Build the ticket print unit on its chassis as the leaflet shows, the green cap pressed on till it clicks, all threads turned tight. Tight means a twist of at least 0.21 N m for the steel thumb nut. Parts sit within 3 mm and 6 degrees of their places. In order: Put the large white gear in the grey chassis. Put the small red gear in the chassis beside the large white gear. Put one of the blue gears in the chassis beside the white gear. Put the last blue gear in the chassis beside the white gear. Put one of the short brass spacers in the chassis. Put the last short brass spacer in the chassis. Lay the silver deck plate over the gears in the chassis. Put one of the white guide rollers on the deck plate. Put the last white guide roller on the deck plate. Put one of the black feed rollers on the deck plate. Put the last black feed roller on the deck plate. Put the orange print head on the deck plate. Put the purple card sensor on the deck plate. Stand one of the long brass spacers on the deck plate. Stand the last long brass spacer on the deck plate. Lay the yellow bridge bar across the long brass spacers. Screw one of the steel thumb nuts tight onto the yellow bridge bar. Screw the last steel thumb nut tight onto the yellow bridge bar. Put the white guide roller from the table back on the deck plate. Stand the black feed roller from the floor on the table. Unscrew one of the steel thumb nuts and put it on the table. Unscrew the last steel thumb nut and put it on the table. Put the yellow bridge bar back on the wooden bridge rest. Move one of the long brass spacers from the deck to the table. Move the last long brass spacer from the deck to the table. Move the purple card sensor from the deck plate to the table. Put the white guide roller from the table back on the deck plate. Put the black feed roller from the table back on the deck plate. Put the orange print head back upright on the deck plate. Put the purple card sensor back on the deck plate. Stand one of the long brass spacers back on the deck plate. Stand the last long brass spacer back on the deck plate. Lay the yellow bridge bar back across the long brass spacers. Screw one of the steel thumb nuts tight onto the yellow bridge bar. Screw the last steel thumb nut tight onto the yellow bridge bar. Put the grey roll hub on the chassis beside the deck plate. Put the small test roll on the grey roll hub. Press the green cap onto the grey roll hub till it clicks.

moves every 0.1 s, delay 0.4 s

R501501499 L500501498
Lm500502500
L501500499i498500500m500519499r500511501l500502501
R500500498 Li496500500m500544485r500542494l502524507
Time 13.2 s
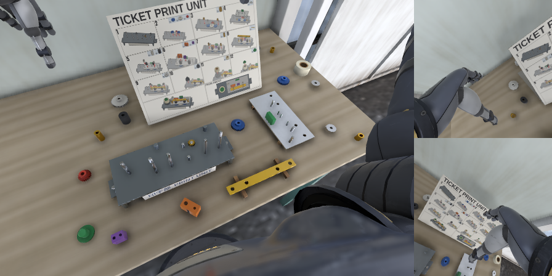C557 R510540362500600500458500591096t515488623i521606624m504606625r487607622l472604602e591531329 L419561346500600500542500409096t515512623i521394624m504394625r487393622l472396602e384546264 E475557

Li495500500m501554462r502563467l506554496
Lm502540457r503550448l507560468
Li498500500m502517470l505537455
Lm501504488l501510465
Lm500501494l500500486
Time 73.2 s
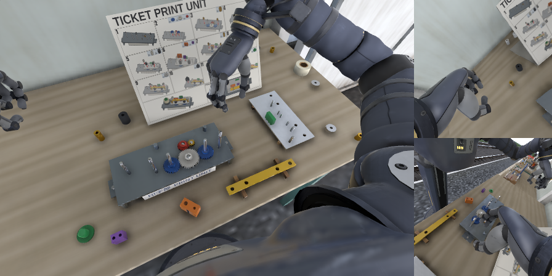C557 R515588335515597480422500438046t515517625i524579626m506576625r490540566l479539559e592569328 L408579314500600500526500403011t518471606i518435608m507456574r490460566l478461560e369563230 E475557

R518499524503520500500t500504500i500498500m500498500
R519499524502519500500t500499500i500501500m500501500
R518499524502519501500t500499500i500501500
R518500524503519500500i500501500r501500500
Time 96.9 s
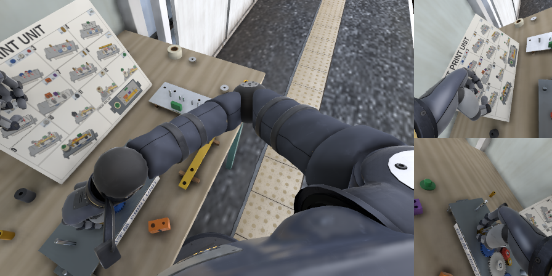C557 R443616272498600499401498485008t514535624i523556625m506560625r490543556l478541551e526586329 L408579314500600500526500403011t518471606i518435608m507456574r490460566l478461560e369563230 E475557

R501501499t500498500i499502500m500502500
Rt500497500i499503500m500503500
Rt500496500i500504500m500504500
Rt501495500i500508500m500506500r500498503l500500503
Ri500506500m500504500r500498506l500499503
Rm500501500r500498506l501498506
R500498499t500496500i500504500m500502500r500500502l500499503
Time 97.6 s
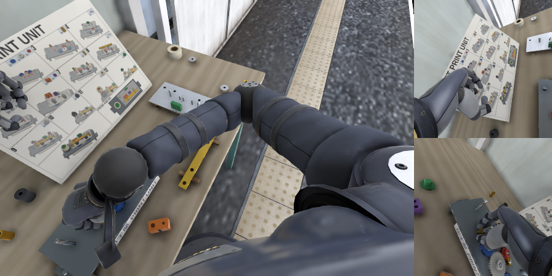C557 R443616272498600499401498485014t514532624i523560625m506563625r490543556l478541551e526586329 L408579314500600500526500403011t518471606i518435608m507456574r490460566l478461560e369563230 E475557

R500490499t500493500i500507500m501506500r500500502l500500503
R501480499r500499503l500500502
R501466498e492477508
R501454499m500501500r500500502l501500501
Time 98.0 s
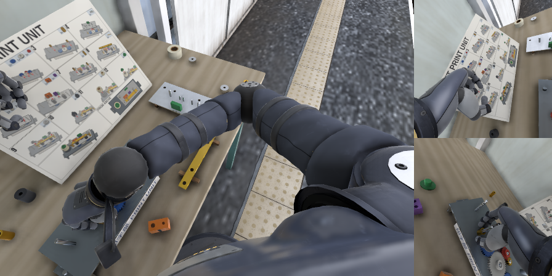C557 R443616272498600499401498485024t515528624i523566625m506567625r490541562l479540556e526586329 L408579314500600500526500403011t518471606i518435608m507456574r490460566l478461560e369563230 E475557

R504449503r500500501l501500501
R509452510
R519464522500501500500r500500501
R528479533500502500500
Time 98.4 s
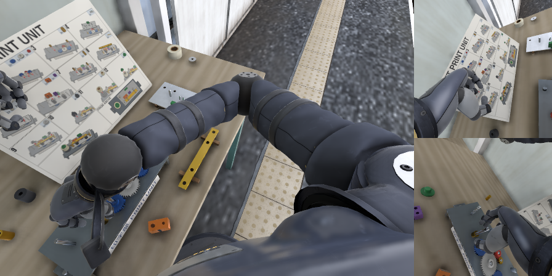C557 R443608272498600499401498485036t515521624i523573625m507573625r490540565l478540558e523581331 L408579314500600500526500403011t518471606i518435608m507456574r490460566l478461560e369563230 E475557

R533495540500502500500
R534506542500502499500
R534511541500503499500
R534512541500503499500
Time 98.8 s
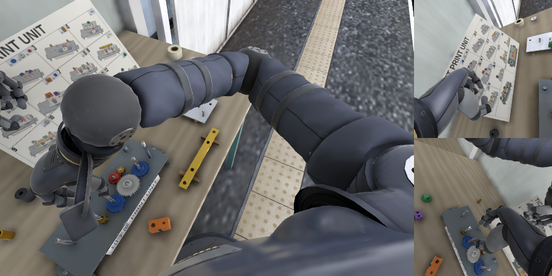C557 R447588277498600499401498485037t515521624i523573625m507573625r490540566l479540559e524569335 L408579314500600500526500403011t518471606i518435608m507456574r490460566l478461560e369563230 E475557

R534513541501503499500
R533513541501503500500
R533512541500503500500
R534512542500503499500
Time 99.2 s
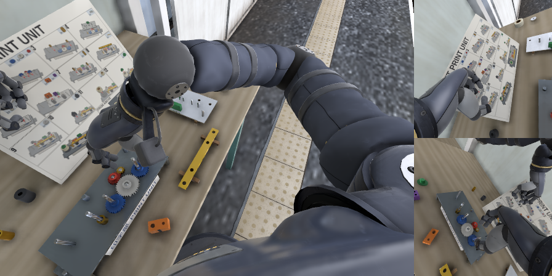C557 R461588295498600499401498489037t515521624i523573625m507573625r490540566l479540559e547571339 L408579314500600500526500403011t518471606i518435608m507456574r490460566l478461560e369563230 E475557

R534512542500504499500
R533513541500504500500
R533513541500503500500
R533512541501503500500
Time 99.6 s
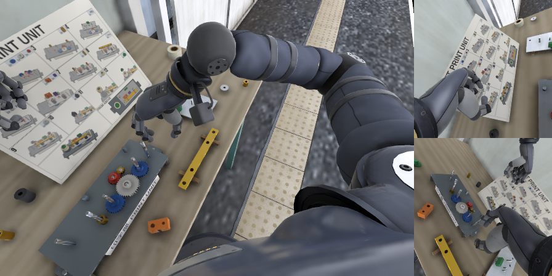C557 R477594316499600500400499494037t515521624i523573625m507573625r490540566l479540559e572573336 L408579314500600500526500403011t518471606i518435608m507456574r490460566l478461560e369563230 E475557

R534512541501503499500
R534512541500503499500
R533512541500503500500
R533512541500503500500
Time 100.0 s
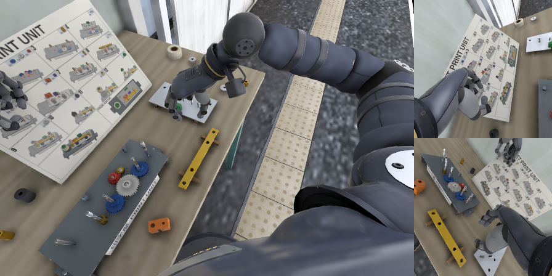C557 R491599334499600499400499499037t515521624i523573625m507573625r490540566l479540559e591571328 L408579314500600500526500403011t518471606i518435608m507456574r490460566l478461560e369563230 E475557

R534512541501503499500
R533512541501503499500
R533512541500503500500e498500502
R533513541500503500500
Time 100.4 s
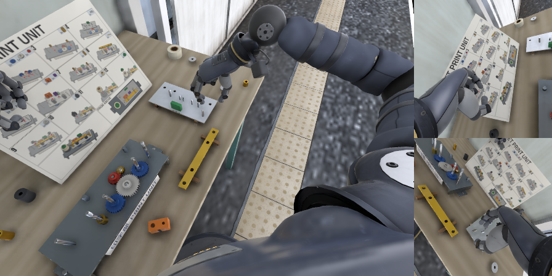C557 R503603350499600500400499503037t515521624i523573625m507573625r490540566l479540559e602569322 L408579314500600500526500403011t518471606i518435608m507456574r490460566l478461560e369563230 E475557

R533513541
R532513539501502499500
R528514534
R523515528
